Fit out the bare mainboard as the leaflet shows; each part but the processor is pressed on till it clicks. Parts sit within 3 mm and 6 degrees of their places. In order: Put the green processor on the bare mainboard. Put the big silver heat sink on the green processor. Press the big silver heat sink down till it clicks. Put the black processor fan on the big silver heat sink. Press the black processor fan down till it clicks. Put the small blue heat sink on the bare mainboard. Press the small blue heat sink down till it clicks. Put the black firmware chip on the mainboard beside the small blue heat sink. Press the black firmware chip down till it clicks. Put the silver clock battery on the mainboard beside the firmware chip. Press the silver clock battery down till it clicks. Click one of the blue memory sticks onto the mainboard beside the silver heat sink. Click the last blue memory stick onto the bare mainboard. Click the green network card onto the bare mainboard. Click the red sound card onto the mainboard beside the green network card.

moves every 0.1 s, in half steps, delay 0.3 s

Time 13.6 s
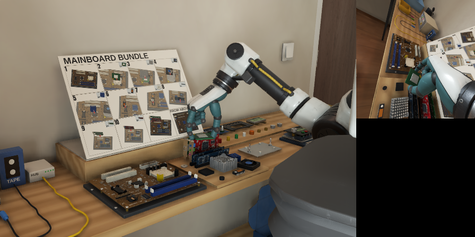C515 R513576499499600500404498473030t515516624i515575625m506545563r490543556l478542551e588558459

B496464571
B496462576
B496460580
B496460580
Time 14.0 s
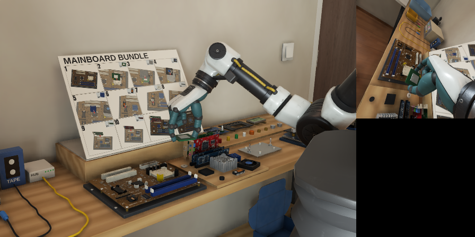C515 R499576495499600499410499456030t515516624i515575625m506545563r490543556l478542551e580558470

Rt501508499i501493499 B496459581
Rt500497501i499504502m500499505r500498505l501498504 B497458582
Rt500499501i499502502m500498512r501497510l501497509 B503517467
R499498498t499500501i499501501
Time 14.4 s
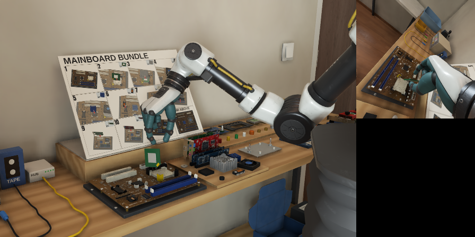C515 R483576487499600499424499436013t515527623i516564623m506545563r490543556l478542551e566558481

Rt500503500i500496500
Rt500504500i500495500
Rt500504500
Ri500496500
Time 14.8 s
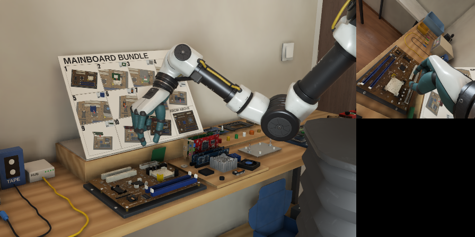C515 R485577496499600499421499439012t515527624i515565625m506543573r490540565l479539559e569559479

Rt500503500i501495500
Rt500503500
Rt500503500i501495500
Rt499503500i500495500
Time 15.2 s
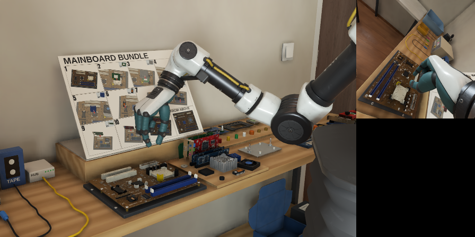C515 R485576485499600500422499437005t515532624i516560625m506543574r491540566l479539560e570558478

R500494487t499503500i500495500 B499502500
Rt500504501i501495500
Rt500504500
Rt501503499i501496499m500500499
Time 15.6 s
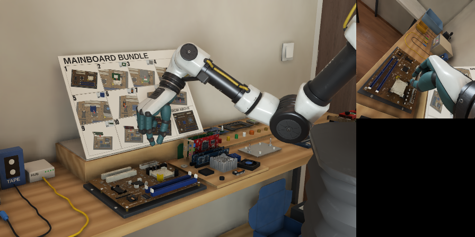C515 R484577488499600499422499438000t515535624i516555626m506543574r491540566l479539560e570558478

Rt501508497i501491497m500500498r499501498l500501498
R505498513t501504498i500496498
R517498534503500501500t500491501i498512502m500500499r500500499l500500499
R535500568505500502500t500476501i498530502m500500501r500500502l500500501
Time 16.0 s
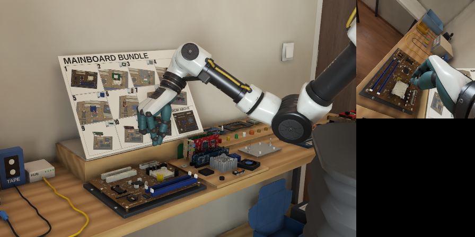C515 R485576487499600499422499437000t515538624i517550625m506543574r491540566l479539560e570558478

R548502600505500502500t500472500i498534501r500500502
R556502620506500504500i499528498
R557504624506500504500i500514498m500500501
R556504622508500504500
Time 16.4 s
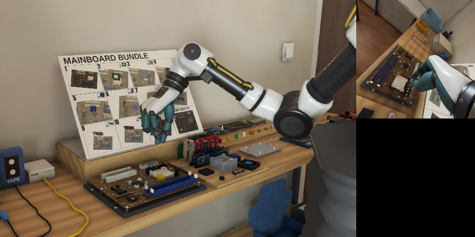C515 R489577497498600501422499437015t515525625i515565628m506543573r490540565l478539559e578554489

R551502613508500504500
R545500596506500504500
R533500569
R521500541503500501500
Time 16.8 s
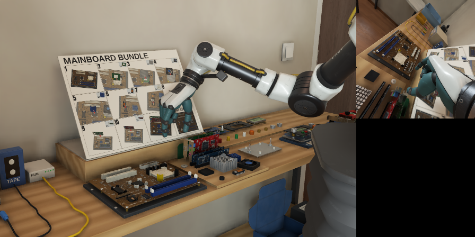C515 R500579523496600505422500437041t515509624i515585626m506543574r490541566l478539559e590543502

hold
hold
R501496496
hold
